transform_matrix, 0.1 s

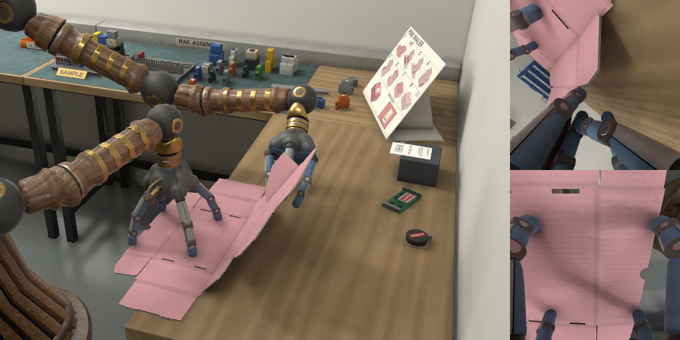R 655 -2 863, 5 0 -100, -69 73 -4, 195, tips 0 -111 178, 110 0 178, -1 110 178, -111 -1 178. L 896 126 927, 6 -80 -60, -4 60 -80, 0, tips 0 -26 161, 28 -4 189, -1 -31 188, -32 -4 190. Base. Camera 1182 -1115 1707, -25 84 -49, 96 29 2
right matrix: -0.724 -0.687 0.053 0.655 -0.688 0.725 -0.001 -0.002 -0.038 -0.037 -0.999 0.863; gripper: 0.195; thumb: 0.000 -0.111 0.178; index: 0.110 0.000 0.178; middle: -0.001 0.110 0.178; ring: -0.111 -0.001 0.178
left matrix: -0.997 -0.043 0.061 0.896 -0.074 0.600 -0.797 0.126 -0.002 -0.799 -0.602 0.927; gripper: 0.000; thumb: 0.000 -0.026 0.161; index: 0.028 -0.004 0.189; middle: -0.001 -0.031 0.188; ring: -0.032 -0.004 0.190
base: 0.000 0.000 0.000

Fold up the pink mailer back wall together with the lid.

right matrix: -0.718 -0.696 0.000 0.653 -0.696 0.718 -0.001 -0.002 0.001 0.000 -1.000 0.852; thumb: 0.000 -0.107 0.180; index: 0.110 -0.001 0.179; middle: 0.000 0.110 0.178; ring: -0.107 0.001 0.180
left matrix: -0.999 -0.029 0.029 0.890 -0.041 0.614 -0.789 0.123 0.005 -0.789 -0.614 0.930; thumb: 0.000 -0.029 0.158; index: 0.031 -0.005 0.190; middle: 0.000 -0.027 0.186
